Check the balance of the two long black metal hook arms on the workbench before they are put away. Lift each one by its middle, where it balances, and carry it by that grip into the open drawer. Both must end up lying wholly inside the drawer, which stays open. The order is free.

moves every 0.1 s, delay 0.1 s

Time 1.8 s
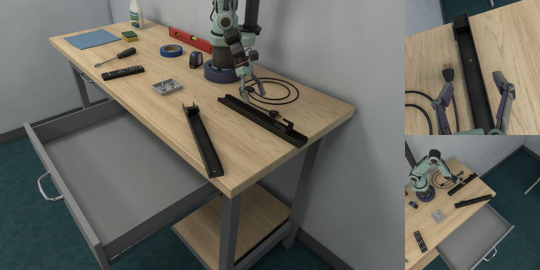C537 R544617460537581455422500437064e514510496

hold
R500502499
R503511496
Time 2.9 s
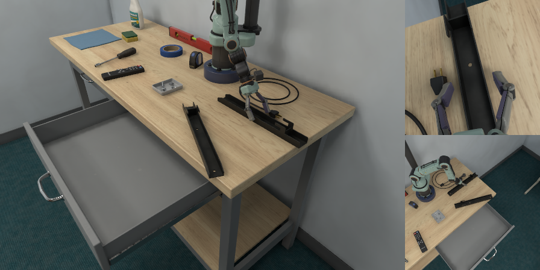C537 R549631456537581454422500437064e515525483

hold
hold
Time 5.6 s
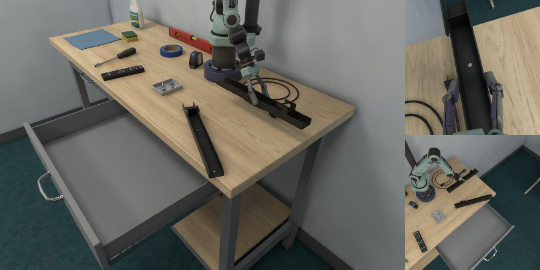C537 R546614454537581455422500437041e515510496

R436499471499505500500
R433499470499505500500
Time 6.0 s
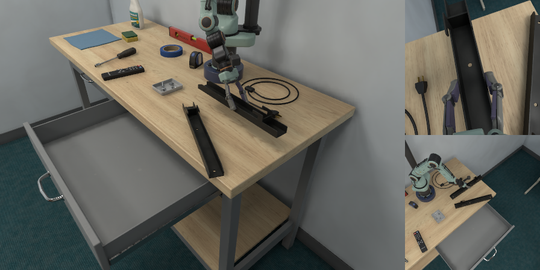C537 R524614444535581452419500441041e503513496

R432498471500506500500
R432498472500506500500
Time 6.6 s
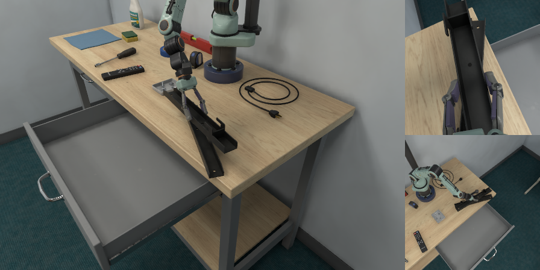C537 R494614432530581449414500450041e492520495

R430499476500516500500
R430502477500516500500
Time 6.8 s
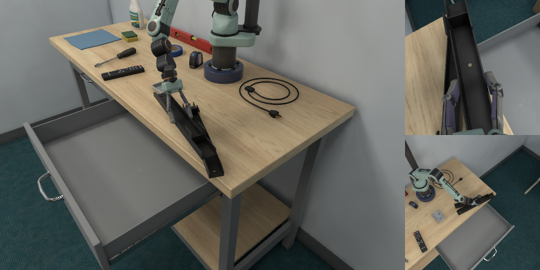C537 R483615428526581447410500457041e488524495

R433509478499518500500
R437519480499519501500
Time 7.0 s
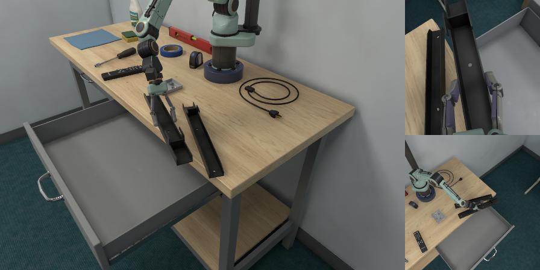C537 R469615423520581445406500467041e482531494

R445533482499515501500
R454546485500509500500
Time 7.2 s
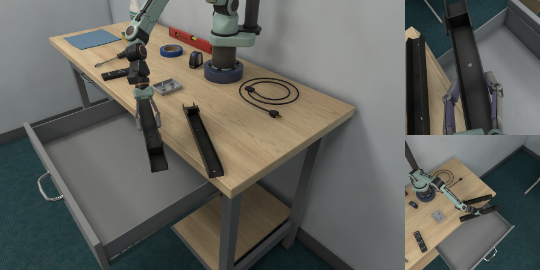C537 R461617420515581443403500475041e480534494

R467557489
R479565493
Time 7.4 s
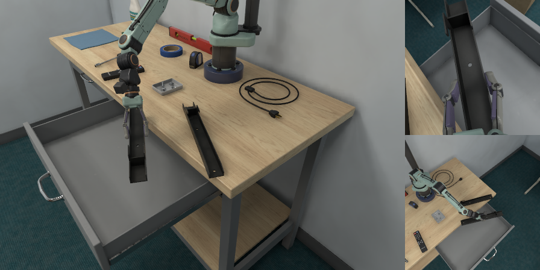C537 R451626417511581442402500482041e475549492

R491569498
R499571502
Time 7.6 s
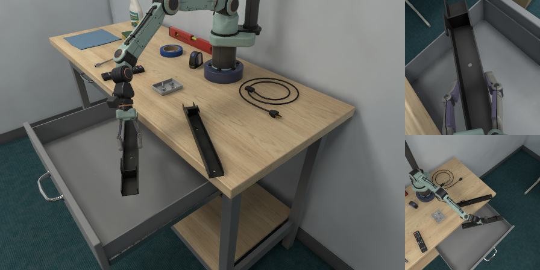C537 R449634416511581442402500482041e474555491

R507567507
R513561510
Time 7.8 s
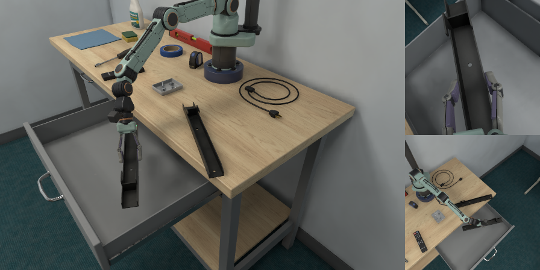C537 R448645416511581442402500482041e473567491

R515552511
R514544510
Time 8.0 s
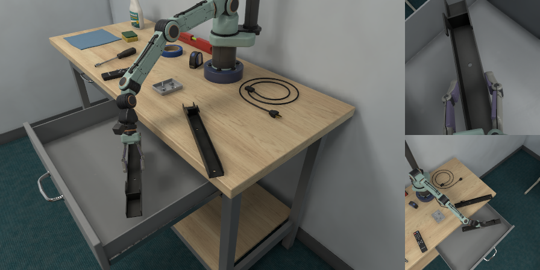C537 R449656418511581442402500482041e474575492

R509534508
R505526505
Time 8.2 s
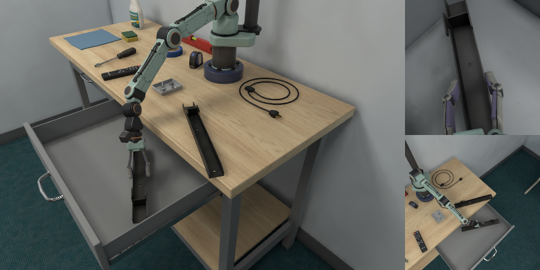C537 R452665420511581442402500482041e475583492

R502515502
R501507501
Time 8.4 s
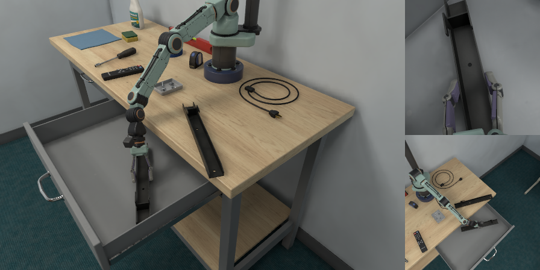C537 R453669420511581442402500482041e476587493

hold
hold
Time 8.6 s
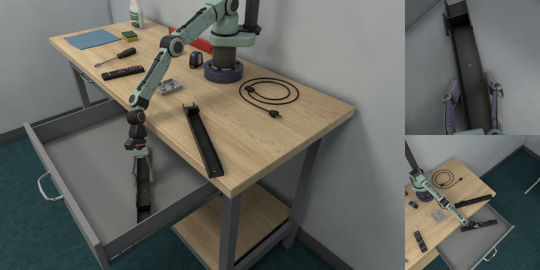C537 R453670420510581442402500482041e476587493

R501502500500500500523
hold
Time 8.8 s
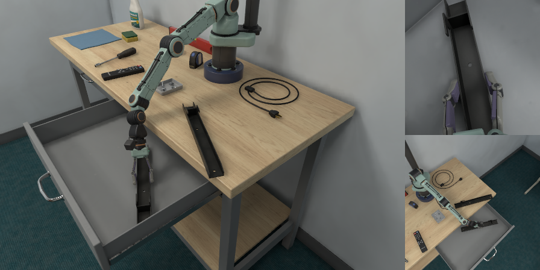C537 R453670420510581442402500482041e476587493

hold
hold
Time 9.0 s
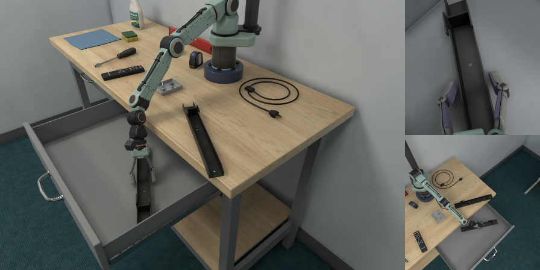C537 R453671420510581442402500482061e476587493

R500498500
R499484500
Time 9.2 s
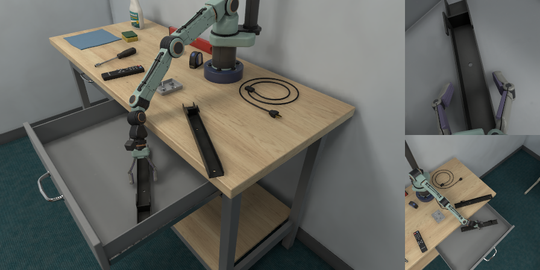C537 R453671420510581442402500482064e476587493

R499466500e494456491
R500447501
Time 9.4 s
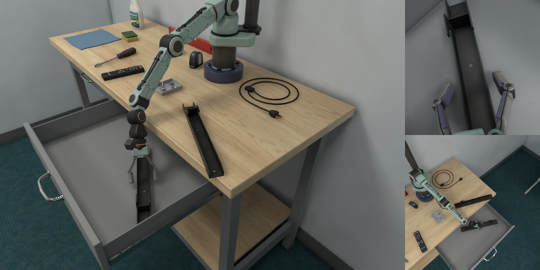C537 R453669420510581442402500482064e476586493

R503434502500499500500
R507428504
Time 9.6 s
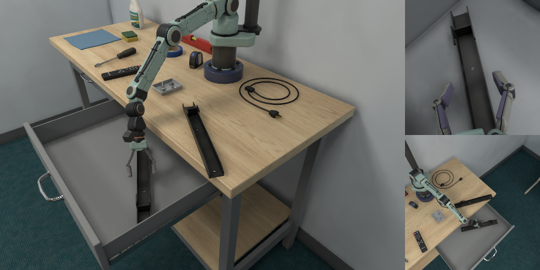C537 R453660420510581442402500482064e475577491

R513426506
R521429510500499500500
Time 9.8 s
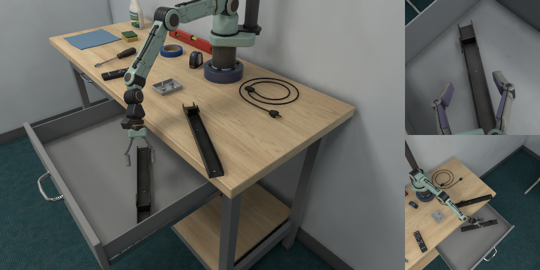C537 R455646421510581442402500482064e474557490

R529433514e518424508
R539440519499498499500e524429510
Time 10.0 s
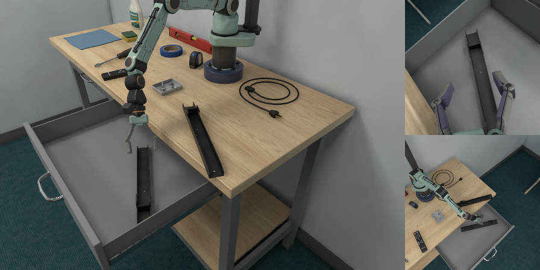C537 R457637423510580442402499482064e475551491

R548449524499497499500e527435513
R557460527499496499500e529443514
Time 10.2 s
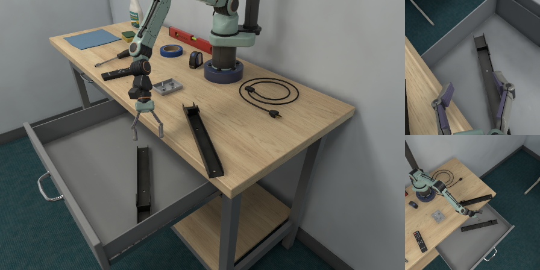C537 R463627426511580441402499481064e478539492

R562471530499496499500
R565481531
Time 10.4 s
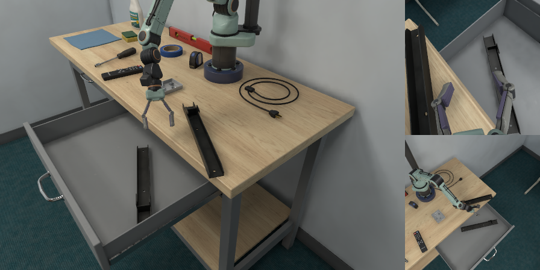C537 R472621430512580441402500479064e483529495

R564489532499497499500
R558495529
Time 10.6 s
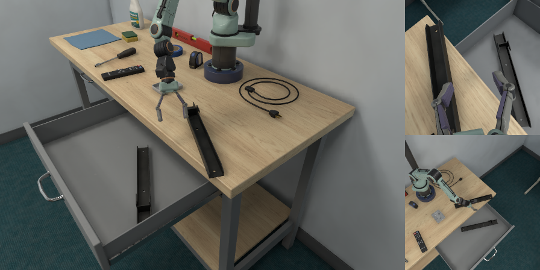C537 R482618435513579440403500478064e487522497

R548499524499498500500
R532500515
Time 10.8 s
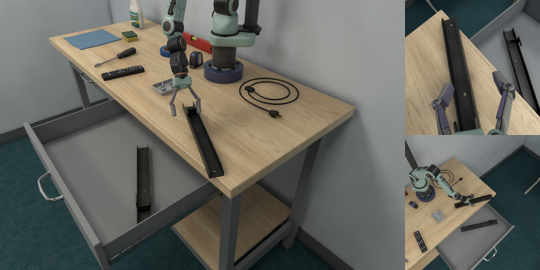C537 R493617440515579440403500476064e493517498

hold
hold
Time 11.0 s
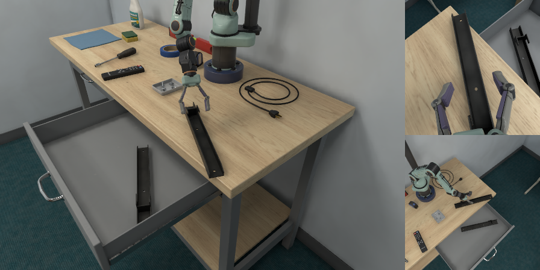C537 R497617442514578440403499476064e494516498

R501500501
hold
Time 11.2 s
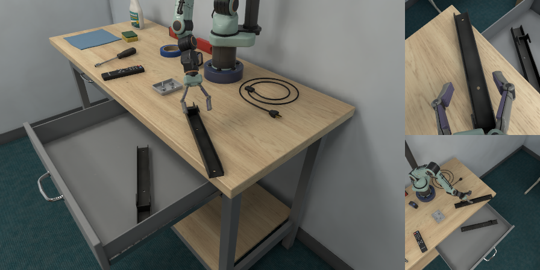C537 R498617442515579440403500476064e494516498

hold
R501511495
R503522489
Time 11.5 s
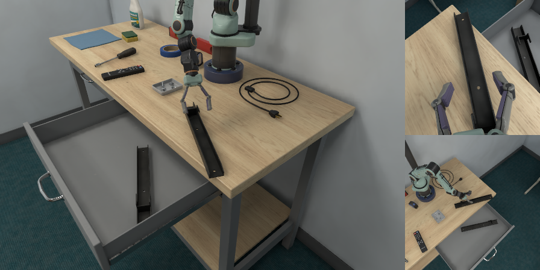C537 R498617442515579440403500476064e494516498

R504532485
R504535483
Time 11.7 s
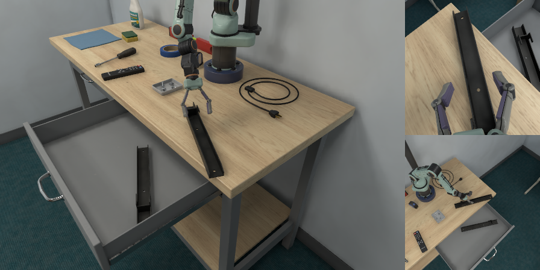C537 R498621441515579440403500476064e494518497

R504532485
R503526488
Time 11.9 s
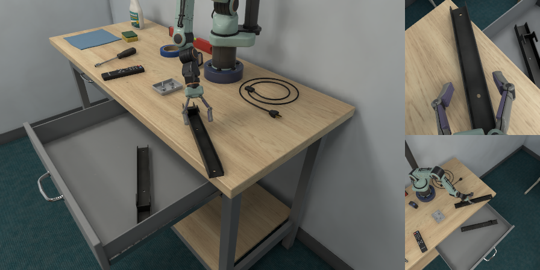C537 R499626438515579440403500476064e492523493

R502517492
hold
